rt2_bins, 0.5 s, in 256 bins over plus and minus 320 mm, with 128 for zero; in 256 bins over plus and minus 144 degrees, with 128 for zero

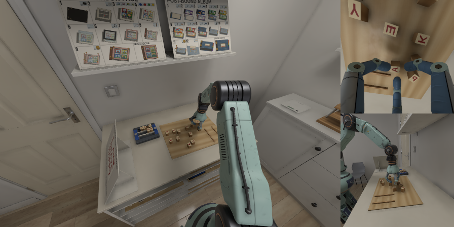R 528 -259 65, 1 1 -100, 94 -34 1, 33, tips 0 -24 132, 21 13 133, -21 12 133. Base. Camera 47 177 722, 70 -29 -65, -39 -92 0

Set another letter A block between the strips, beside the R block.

0 126 123 124 128 128 123 196 128 128 128 128 128 128 128 128 128 128 128 128
